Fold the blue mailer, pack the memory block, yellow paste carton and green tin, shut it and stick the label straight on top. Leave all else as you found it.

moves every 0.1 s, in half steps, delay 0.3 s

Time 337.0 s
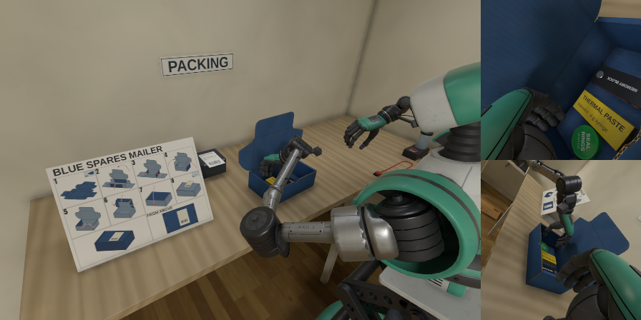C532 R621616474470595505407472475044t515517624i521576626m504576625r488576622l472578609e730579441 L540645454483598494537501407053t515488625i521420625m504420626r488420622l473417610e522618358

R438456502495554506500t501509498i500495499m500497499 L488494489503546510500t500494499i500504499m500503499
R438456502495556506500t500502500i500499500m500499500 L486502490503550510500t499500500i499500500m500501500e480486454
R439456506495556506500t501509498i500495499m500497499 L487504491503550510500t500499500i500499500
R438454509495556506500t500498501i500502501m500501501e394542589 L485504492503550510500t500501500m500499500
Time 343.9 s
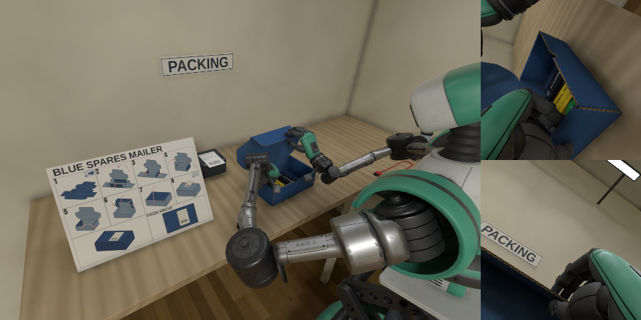C532 R553611477435512575492401509007t514535625i521557625m503558626r487557622l473558609e665615471 L530650447474591534421500439013t515468624i522441625m504440626r487440622l472443610e515613336

Rt500486499i500510500m500512500r503522498l498517499 Lr500489500
Ri500501502r501513499l500512498 Lm500494499r500494500l501493499
Ri500497501r500501501l502508498 Lt500502500
Rt500498500r499494502l503504499
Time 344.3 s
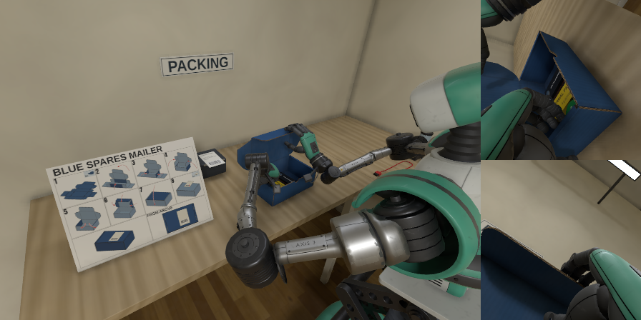C532 R553611477435512575491401509050t515517625i521585624m504580625r487580620l471579610e664615471 L530650447474591534421500439051t515486625i521420625m504421626r487420622l471419610e515613336

Ri500499500r499494502 Ll500499499
Rl502498501 Ll500499500
R500498500495500497500l501497501 Ll500499500
R499492498490500495500l501496501
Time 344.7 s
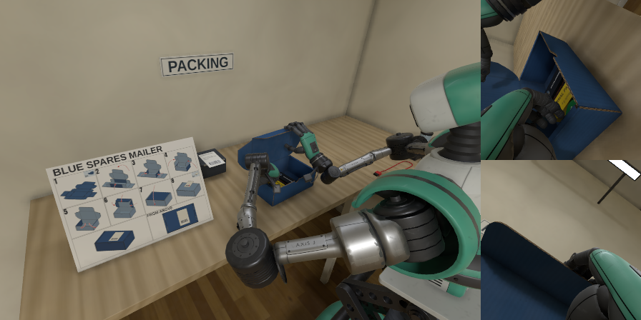C532 R553611477435512575491401509062t515508624i521586625m504586625r488589620l472594608e664615471 L530650447474591534421500439062t515492625i521415625m504415625r487414622l473416611e515613336

R501480496487500491500l500497501 Ll499498499
R504470492488500489500l500497501 Ll499498499
R510468486491500492500l499498501
R522470485 L500496500l500499499
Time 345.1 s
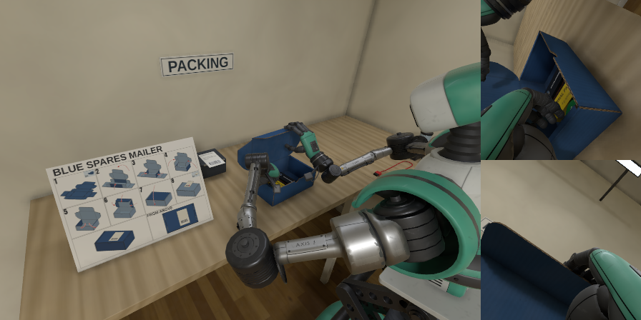C532 R553611477436516575489401512063t515508624i521585625m504586625r488586621l474591608e665614471 L530650447474591534421500439063t515492625i521415625m504415625r487414622l473415610e515613336

R538474482503500503500l499499500 L500488500l500499500
R550480485511500507500l499500500e539488503 L498474501l500499500
R551482501511498507500e549482504 L496456501502498499500l499494498
R542482527506494505500e559474503 L493446498505496496500
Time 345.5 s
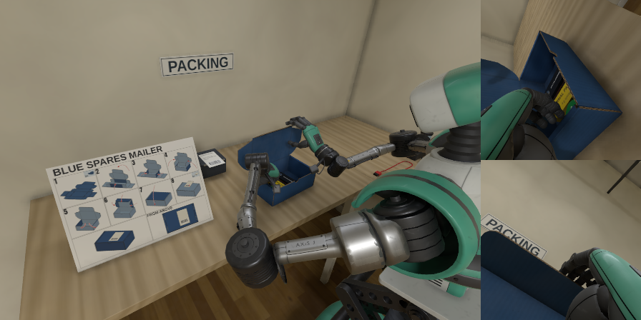C532 R555605474437525574484403519063t515508624i521585625m504586625r488586622l473589609e667612472 L530650447474591534421500439063t515492625i521415625m504415625r487414622l473417611e515613336

R530482564500490500500l500499500e571462501 L487448491514490490500
R521478594494488494500 L481454485522482483500l500499500
R517478608491486490500 L479464479530474476500
R515480610490484488500 L476468476534470473500
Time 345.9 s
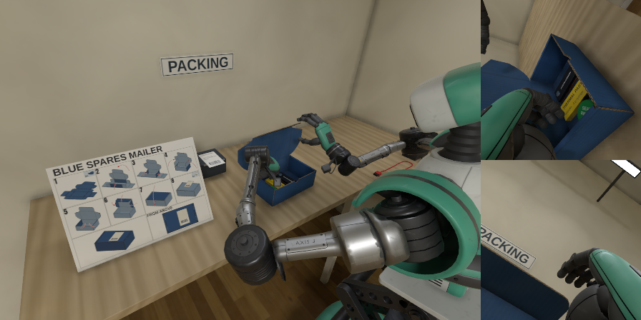C532 R565601475435518573488402513063t515508624i521585625m504586625r488586622l472589609e678608472 L529642447475590535422502438063t515492625i521415625m504415625r487414622l473416610e514611335

R515482610490486488500 L473470475535470472500l499498499
R514488607490486488500 L476472476538470474500l499498499
R511512589490486488500 L476472476538470474500
R508534567491486490500e510490497 L475474479535470472500l500499500
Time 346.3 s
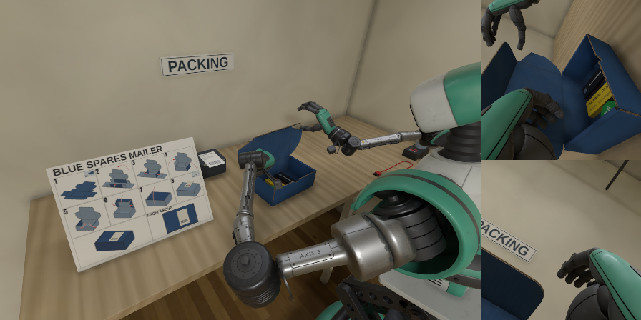C532 R568597497429526565480403517063t515508624i521585625m504586625r488586622l472588609e692599471 L524633444481585549436527428063t515492625i521415625m504415625r487414622l473415610e514610322

R505556538491488490500 L477476480530472476500l500499500
R503566518491488490500 L485478484527476479500
R500562508494490494500 L488478487527478479500l500498499
R499534504497496497500 L482478489529478479500
